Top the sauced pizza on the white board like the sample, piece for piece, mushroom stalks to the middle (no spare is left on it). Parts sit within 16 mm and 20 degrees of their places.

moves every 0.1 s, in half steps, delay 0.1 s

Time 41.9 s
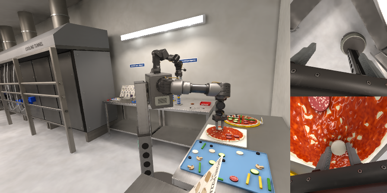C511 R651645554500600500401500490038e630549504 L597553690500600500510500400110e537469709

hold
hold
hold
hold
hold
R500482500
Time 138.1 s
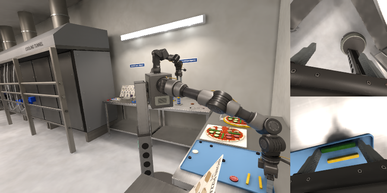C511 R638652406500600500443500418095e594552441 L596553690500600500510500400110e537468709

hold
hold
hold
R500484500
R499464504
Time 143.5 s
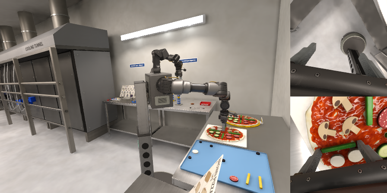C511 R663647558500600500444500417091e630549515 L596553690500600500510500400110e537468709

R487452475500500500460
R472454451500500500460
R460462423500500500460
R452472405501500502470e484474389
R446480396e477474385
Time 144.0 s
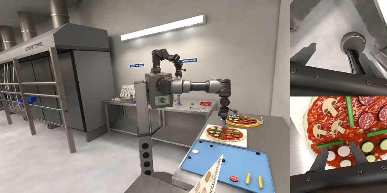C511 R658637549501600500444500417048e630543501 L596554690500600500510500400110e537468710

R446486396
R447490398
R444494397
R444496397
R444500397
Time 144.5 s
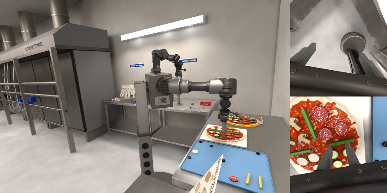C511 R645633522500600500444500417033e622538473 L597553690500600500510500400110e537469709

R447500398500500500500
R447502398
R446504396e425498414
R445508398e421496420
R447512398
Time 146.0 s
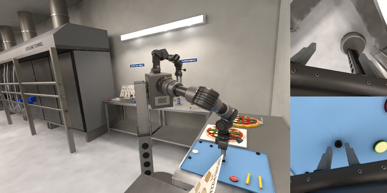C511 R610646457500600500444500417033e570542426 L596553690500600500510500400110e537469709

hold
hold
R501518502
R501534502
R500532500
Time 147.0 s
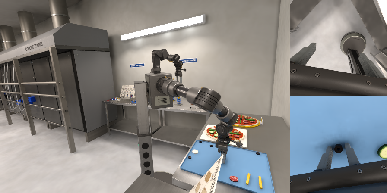C511 R610652457500600500444500417033e572544427 L596553690500600500510500400110e537469709

R500500500
hold
hold
hold
R500482500
R501464504e494480496
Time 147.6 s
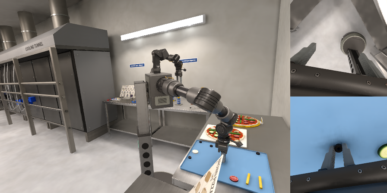C511 R610652457500600500444500417019e572544427 L596553690500600500510500400110e537469709

R509448518e502478499
R519442536
R532446561
R541456581
R547468592
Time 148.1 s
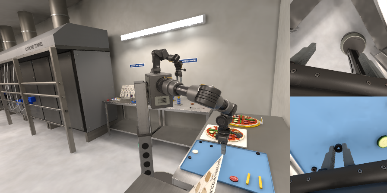C511 R613640464500600500444500417019e575540428 L596553690500600500510500400110e537469709

R548476595
R548482595
R548486595e590488568
R548490595e585490574
R551492597
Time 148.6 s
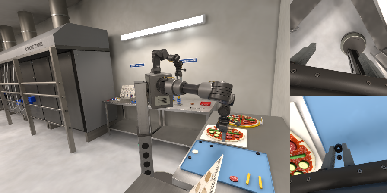C511 R626634488500600500444500417019e597538442 L597553690500600500510500400110e537469709

R549496597
R549496597
R549498597
R550502595
R548506595
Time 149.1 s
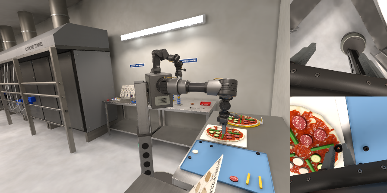C511 R639632512500600500444500417019e616538463 L597553690500600500510500400110e537469709

R548508593e547504598
R546512590
R544516582
R530524561
R520524540
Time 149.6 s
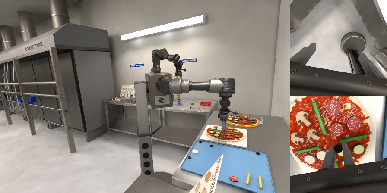C511 R651635536500600500444500417019e627540487 L597554690500600500510500400110e538468710

R510516516
R503506503
hold
hold
hold
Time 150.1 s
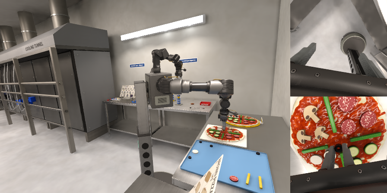C511 R654638541500600500444500417019e629543493 L596553690500600500510500400110e538468710

R500516500
R500532500
R498538501
R500532500
R500524500
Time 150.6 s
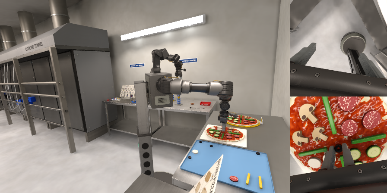C511 R654643541500600500444500417019e629546494 L596553690500600500510500400110e537468710

R500514500500500500508
hold
hold
hold
hold
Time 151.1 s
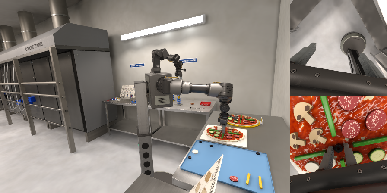C511 R654647541500600500444500417027e628548494 L596553690500600500510500400110e537468710

hold
R500482500
R497464497500500500506
R483452483
R464454464
R443462446
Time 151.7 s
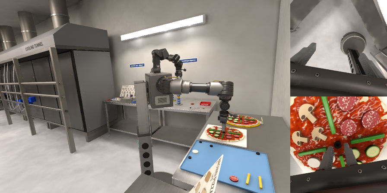C511 R652641540500600500444500417031e628545492 L597554690500600500510500400110e538468710

R427474432500500500500e472478414
R421488426e468482414
R421494426e461492414
R420500424e456504418
R421506426e452504419
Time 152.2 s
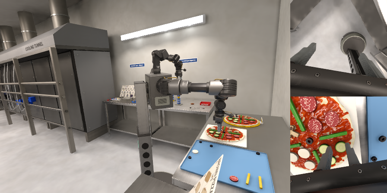C511 R635635524501600500444500417033e621540471 L596553690500600500510500400110e537469709

R421516426
R424520429
R427528432
R437536442
R458540460
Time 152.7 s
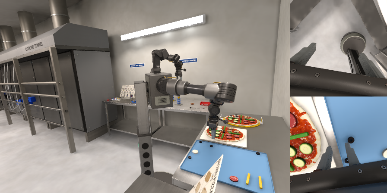C511 R615639505500600500444500417033e607543452 L596553690500600500510500400110e537469709

R477538476
R490524491
R497510499
hold
hold
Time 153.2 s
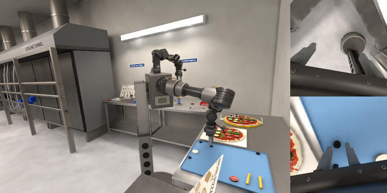C511 R609646499500600500444500417033e602548446 L597553690500600500510500400110e537468709

hold
R503506501
R503512503
R503520503
R503524501
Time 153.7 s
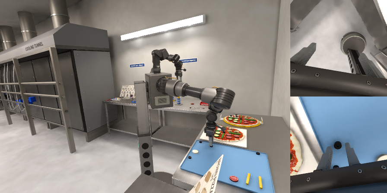C511 R609648500500600500444500417033e602549447 L596553690500600500510500400110e537468709

R500522500
R500514500
hold
hold
R498500501500500500484
hold
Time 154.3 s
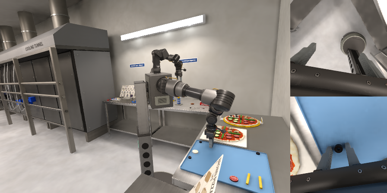C511 R610652500500600500444500417033e602552448 L596553690500600500510500400110e537468709

hold
hold
hold
hold
R500482500
R503464501e504474499
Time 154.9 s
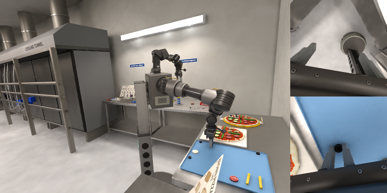C511 R609652500500600500444500417019e602552448 L596553690500600500510500400110e537468709

R511448513500496500500e515462507
R521442529500490500500
R537444551500484500500
R551456567500480500500
R559468577500480500500
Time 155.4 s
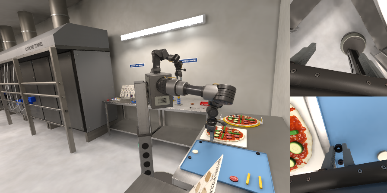C511 R614640505500600500449500414019e607544451 L596553690500600500510500400110e537469709

R560476579498480501500
R561480582500480500500
R560486581500478500500
R560490581500480500500e543488585
R560494581500480500500e537488587 Le500500500
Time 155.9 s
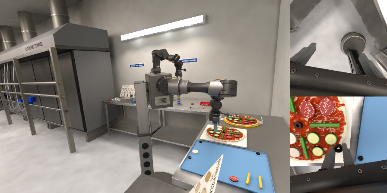C511 R629633526500600500466500406019e621540471 L597553690500600500510500400110e537469709

R561496582500480500500
R560498581502480499500
R556508576502480499500
R552510569501480497500
R540516554499482498500
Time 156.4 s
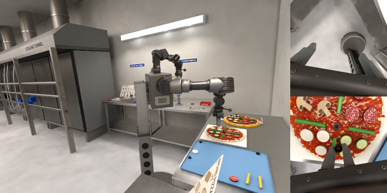C511 R645633546499600500484500401019e629539493 L597554690500600500510500400110e537469709

R527518535499488498500
R514512516500494500500
hold
hold
hold
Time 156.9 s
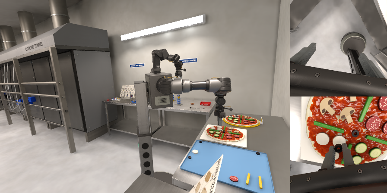C511 R651636554500600500493500400019e631541504 L597553690500600500510500400110e537469709

hold
R500516500
R500532500
R500540500
R501532502
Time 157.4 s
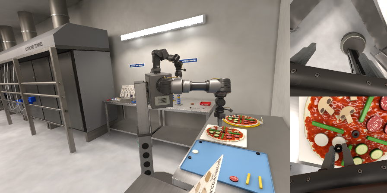C511 R651639554500600500493500400019e631543504 L596553690500600500510500400110e537469709

R500524500
R499512498499500498508
hold
R498502501
hold
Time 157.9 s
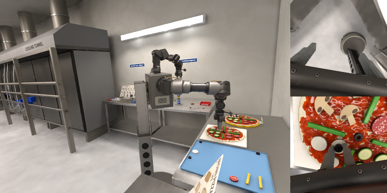C511 R651644554500600499493499400027e630547505 L596553690500600500510500400110e537469709

hold
hold
R500482500
R501464496500498500506
R507454472500492500500
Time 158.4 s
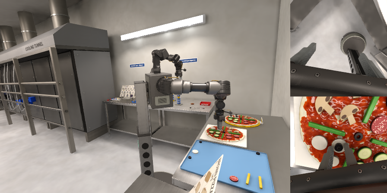C511 R651642554500600500493500400027e630546505 L597553690500600500510500400110e537469709

R512456443501482502500
R520462412501474502500e490456429
R524474394500468500500
R526484387500464500500
R524492388500464500500
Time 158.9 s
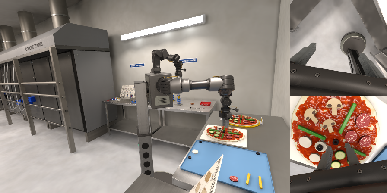C511 R655633535500600500513499401033e629536491 L597553690500600500510500400110e537468709

R526494387500464500500
R526498387500464500500
R527502389500464500500
R526506387500464500500
R528508386500464500500e479492459
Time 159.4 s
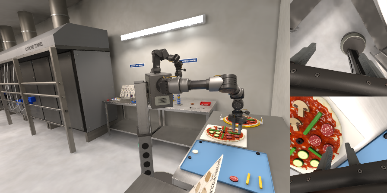C511 R662633507500600500544500410033e622533473 L596553690500600500510500400110e537468709

R527512389500464500500
R525518390499464498500e480514469
R525524390500462500500e486534471
R522532401500464500500e490540484
R520540412500464500500e499542498
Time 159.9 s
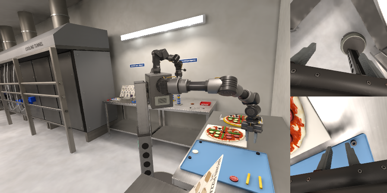C511 R668637478500600501571501429033e617536464 L596553690500600500510500400110e537469709

R515544440497470499500e500542506
R508540468497478499500
R502524489499488498500
hold
R500500500
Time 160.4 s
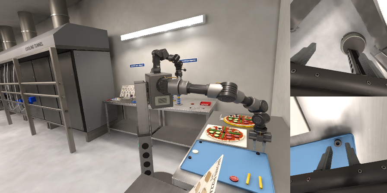C511 R671646467500600500583500444033e617544465 L597553690500600500510500400110e537468709

hold
hold
R501506504
R502512506
R501520504
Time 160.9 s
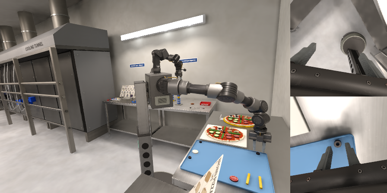C511 R671647467500600500583500444033e617545465 L597553690500600500510500400110e537468709

R500524500
R500522500
R500514500
hold
hold
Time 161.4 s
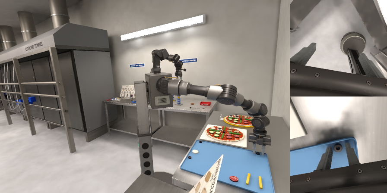C511 R671652467500600500583500444033e618549467 L597553690500600500510500400110e537468709

R501500502500500500484
R500500500
hold
hold
hold
hold
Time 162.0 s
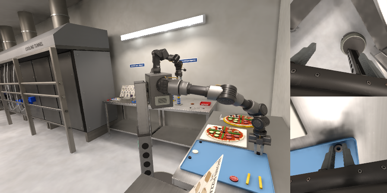C511 R671652467500600500583500444019e618549468 L597553690500600500510500400110e537468709

R500482500
R499462504
R497444520
R492442543
R487446572
R485456595
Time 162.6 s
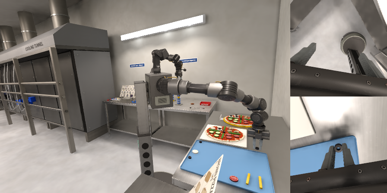C511 R671642471501600500583500444019e617542464 L597553690500600500510500400110e537468709

R484468605
R485476607
R484482612
R484486610
R484488610
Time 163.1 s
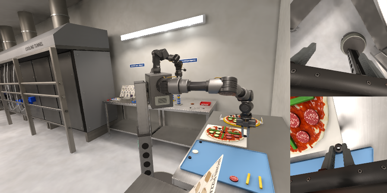C511 R667634498501600500583499444019e620536469 L597553690500600500510500400110e537468709

R482492610
R482494610
R482496612
R484498610
R484500610
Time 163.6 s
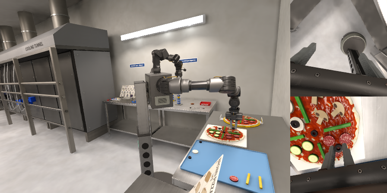C511 R663632526500600500583500444019e627537484 L597553690500600500510500400110e537468709

R484502610e520500586
R483504608e517502590
R483508603e512512587
R485512595
R489518572
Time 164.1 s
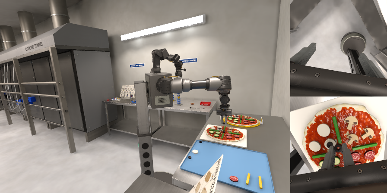C511 R659633554500600500583500444019e631538506 L597553690500600500510500400110e537468709

R494518549
R495514523
hold
hold
hold
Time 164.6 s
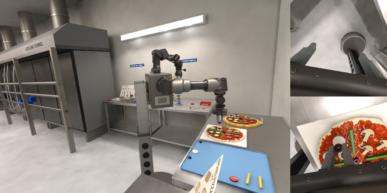C511 R657636566500600500583500444019e631542517 L597553690500600500510500400110e537468709

hold
R500516500
R500532500
R500540500
R502532499
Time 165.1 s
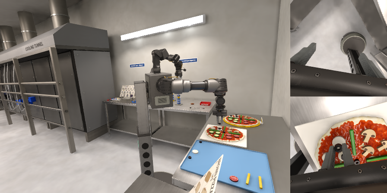C511 R657639565500600500583500444019e631544517 L596553690500600500510500400110e537468709

R502522499
R500512500500500500508
R498506501
hold
hold
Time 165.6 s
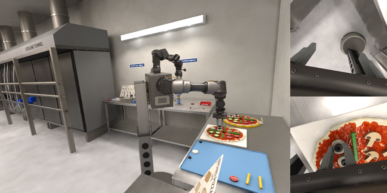C511 R657644566500600500583500444027e631548518 L596553690500600500510500400110e537468709

hold
hold
R500482500
R497464497500500500506
R479452482
R455454463
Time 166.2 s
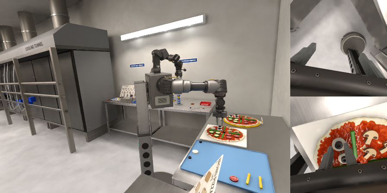C511 R656640565500600500583500444027e631545517 L597553690500600500510500400110e537468709

R431462444
R417476432
R410486424e490484412
R408492424e488474424
R408498426e486476431
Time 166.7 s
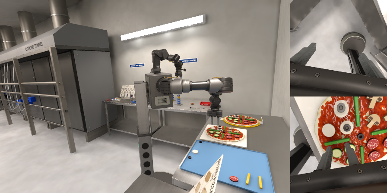C511 R637633550501600500583499444033e630540497 L596554690500600500510500400110e537469709

R406502425
R408510424
R408512424
R408518424
R413524429
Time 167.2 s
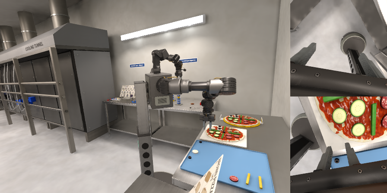C511 R614634531501600500583500444033e625538479 L596553690500600500510500400110e537469709

R418536436
R429542444
R450546460
R473542478e483534483
R490528491
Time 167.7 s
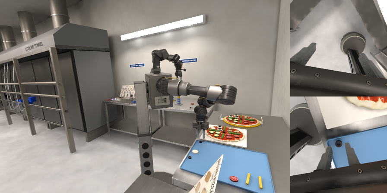C511 R596644517500600500583500444033e617549466 L596553690500600500510500400110e537469709

hold
hold
hold
hold
R502518499
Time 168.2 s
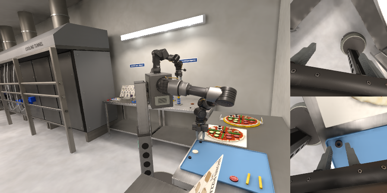C511 R596646517500600500583500444033e616551465 L596554690500600500510500400110e537468709

R504534499
R502532499
R500516500
hold
hold
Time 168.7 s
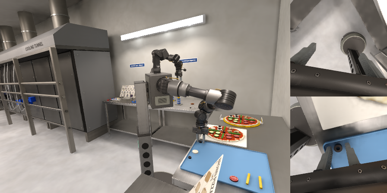C511 R596652516500600500583500444033e615556465 L597553690500600500510500400110e537468709

R500500500500500500484
hold
hold
hold
hold
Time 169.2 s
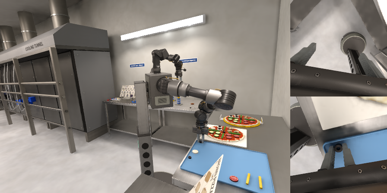C511 R596652516500600500583500444020e615556464 L597553690500600500510500400110e537468709

hold
R500500500500500500496
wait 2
R500482500
R501462502
R514446514
R528440531
